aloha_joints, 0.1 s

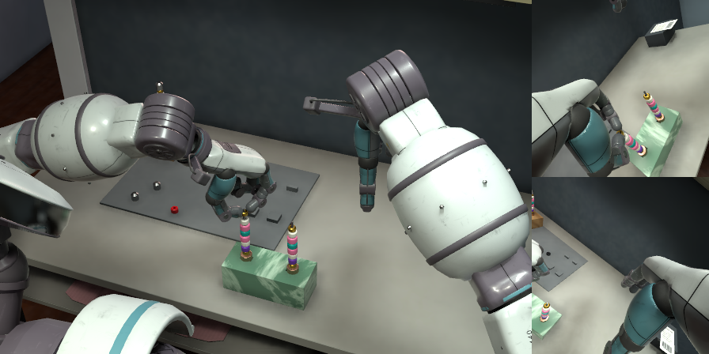R joints 97 78 -22 125 -99 97 -140, 590 -403 306, 0 0 -100, 100 0 0, 119, tips 21 -14 152, 30 130 154, 6 130 155. L joints 115 18 -68 119 57 -90 53, 608 -176 162, 1 -1 -100, -77 64 -2, 0, tips 24 -44 133, 27 -71 135, 9 -55 81. Torso joints 272. Base. Camera -407 -519 1071, 76 22 -61, 26 -96 -3
[2.008, 0.314, -1.180, 2.084, 1.003, -1.569, 0.924, 0.00, 0.024, -0.044, 0.133, 0.027, -0.071, 0.135, 0.009, -0.055, 0.081, 1.685, 1.359, -0.392, 2.189, -1.721, 1.697, -2.451, 1.00, 0.021, -0.014, 0.152, 0.030, 0.130, 0.154, 0.006, 0.130, 0.155, 0.272, 0.000, 0.000, 0.000]

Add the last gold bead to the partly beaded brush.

[2.002, 0.316, -1.184, 2.085, 0.996, -1.564, 0.924, 0.01, 0.024, -0.043, 0.133, 0.027, -0.072, 0.135, 0.009, -0.056, 0.081, 1.684, 1.359, -0.392, 2.189, -1.721, 1.697, -2.451, 1.00, 0.021, -0.014, 0.152, 0.030, 0.130, 0.154, 0.006, 0.130, 0.155, 0.272, 0.000, 0.000, 0.000]
